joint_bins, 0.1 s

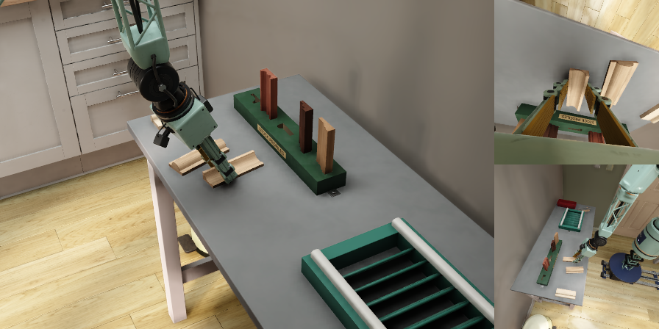R joints -31 54 117 32 -18 -10, 753 366 31, 43 7 -90, -15 99 0, 45. Torso joints 221. Camera 268 -766 968, 35 72 -60, 89 -45 -2

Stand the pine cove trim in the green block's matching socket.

128 128 128 128 128 128 47 128
